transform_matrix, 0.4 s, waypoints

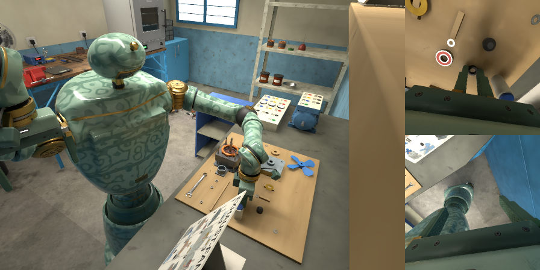R 318 -278 316, 0 0 -100, 0 -100 0, 110. L 538 186 28, 0 0 -100, 51 -86 0, 19. Base. Camera 777 -272 633, -59 59 -56, 69 72 3
right matrix: 1.000 0.001 -0.002 0.318 0.001 -1.000 0.000 -0.278 -0.002 0.000 -1.000 0.316; gripper: 0.110
left matrix: 0.860 0.511 0.001 0.538 0.511 -0.860 0.004 0.186 0.003 -0.003 -1.000 0.028; gripper: 0.019
base: 0.000 0.000 0.000

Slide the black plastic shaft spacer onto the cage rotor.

right matrix: 1.000 0.001 -0.001 0.318 0.001 -1.000 0.000 -0.278 -0.001 0.000 -1.000 0.316
left matrix: 0.860 0.511 0.002 0.521 0.511 -0.860 0.004 0.198 0.003 -0.002 -1.000 0.061; gripper: 0.015
